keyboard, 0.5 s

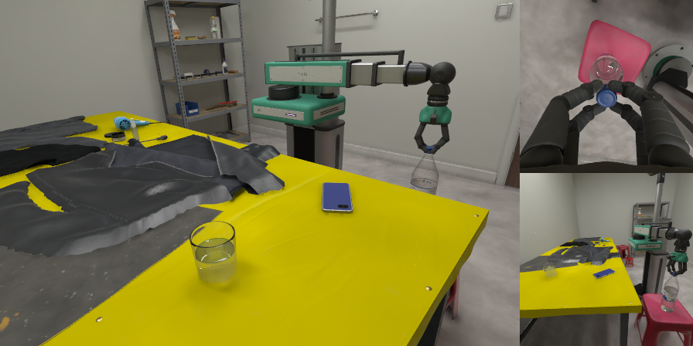R 568 369 995, 0 100 0, -86 0 51, 6, tips 19 -12 146, 18 10 144, -18 12 146, -18 -8 144. Camera 1141, -2 39 92, 100 6 0

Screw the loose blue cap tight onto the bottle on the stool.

> z29 thumb -1 -10 0 index 0 12 1 middle 0 9 1 ring 0 -13 2
